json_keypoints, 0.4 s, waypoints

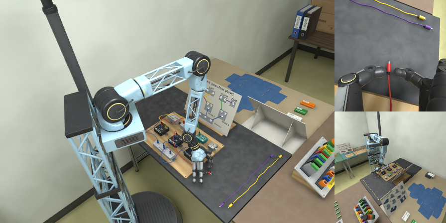R 513 -102 31, 23 -50 -83, -82 -57 12, 17, tips 0 -22 157, 30 123 159, 0 19 159, -30 120 161. Camera 99 -960 1393, 17 74 -66, 94 -32 -11
{"arm": {"points": [485.6, -41.8, 130.7, 528.1, -91.8, 28.6, 498.0, -112.6, 32.9], "thumb": [0.0, -21.5, 157.3], "index": [30.3, 122.8, 158.8], "middle": [0.0, 18.6, 159.1], "ring": [-30.3, 120.3, 161.0]}}

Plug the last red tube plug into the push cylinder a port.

{"arm": {"points": [471.7, -21.1, 114.5, 523.1, -83.0, 23.7, 493.4, -104.1, 28.7], "thumb": [0.0, -21.4, 158.3], "index": [30.3, 125.0, 156.6], "middle": [0.0, 19.1, 160.2], "ring": [-30.3, 124.8, 156.6]}}
